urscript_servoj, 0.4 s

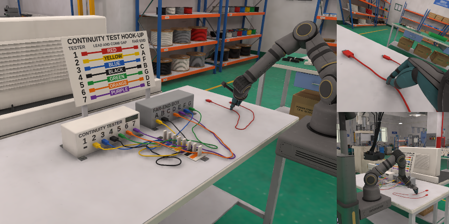R joints 38 48 46 115 78 -64 -7, 515 -91 12, 44 -1 -90, -2 -100 0, 0, tips 13 35 104, 14 42 105, 5 38 53. Torso joints 514. Base. Camera -157 1147 525, 61 -70 -37, -74 -67 3
servoj([0.6657, 0.8339, 0.8019, 2.0001, 1.3530, -1.1223, -0.1145])
rq_move(255)
set_thumb([0.013, 0.035, 0.104])
set_index([0.014, 0.042, 0.105])
set_middle([0.005, 0.038, 0.053])
set_torso([0.514])
set_base([0.000, 0.000, 0.0000])

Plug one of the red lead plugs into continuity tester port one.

servoj([0.6822, 0.8102, 0.8041, 2.0484, 1.3422, -1.1083, -0.1031])
rq_move(254)
set_thumb([0.014, 0.051, 0.098])
set_index([0.016, 0.027, 0.098])
